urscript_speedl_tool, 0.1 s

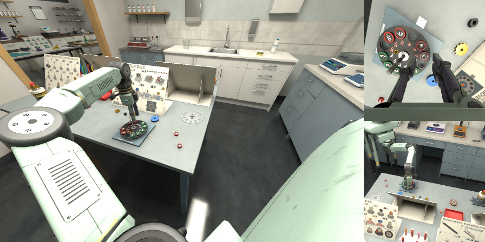R -269 416 542, 0 100 0, -18 0 98, 38. Base. Head -34 40. Camera 492, 0 64 76, 100 0 0

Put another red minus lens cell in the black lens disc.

speedl(in_tool([-0.190, -0.004, -0.095, 0.00, 0.00, 0.00]), a=5)
rq_move(174)
set_base([0.000, 0.000, 0.00])
set_head([0.00, 0.00])
